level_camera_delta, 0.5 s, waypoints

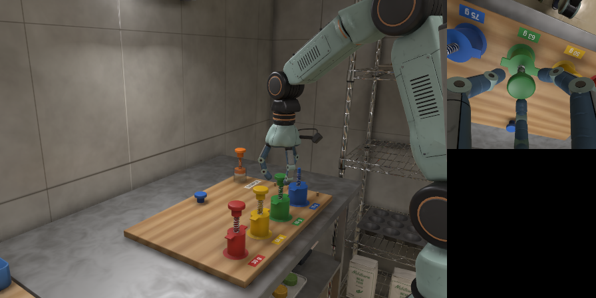R 164 330 931, 0 100 -1, -72 0 -69, 52, tips 0 -34 147, 29 17 147, -30 17 147. Base. Camera 477, 0 26 97, 100 0 0

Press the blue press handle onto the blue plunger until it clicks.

R483463508500500500499t500501500i500500500m500500500 B500500500
